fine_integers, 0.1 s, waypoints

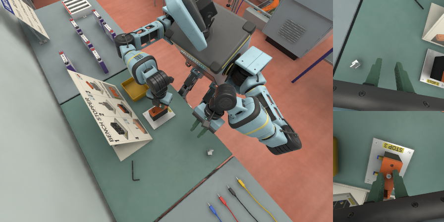R 455 55 98, 0 0 -100, -38 93 0, 19. L 450 283 172, 46 -1 -89, -2 -100 1, 28. Base. Camera 671 345 810, -28 -31 -91, -73 68 -1
45500,5467,9766,-6053,30788,26,1883,44950,28286,17167,30429,-312,7386,2841,0,0,0

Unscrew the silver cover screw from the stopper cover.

45563,5458,9842,5250,30942,36,1883,45012,28287,17164,30424,-309,7384,2841,-34,13,9
